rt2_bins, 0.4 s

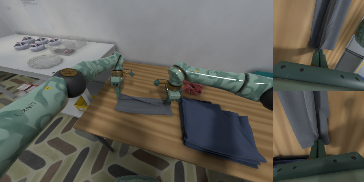R 517 -185 812, -4 -1 -100, 100 -6 -4, 3. L 569 113 814, -52 1 -86, -85 7 52, 2. Base. Head 0 47. Camera 199 0 1253, 68 0 -73, 0 -100 0

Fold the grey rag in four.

0 129 128 122 129 124 128 248 130 127 124 127 129 128 255 128 128 128 128 128
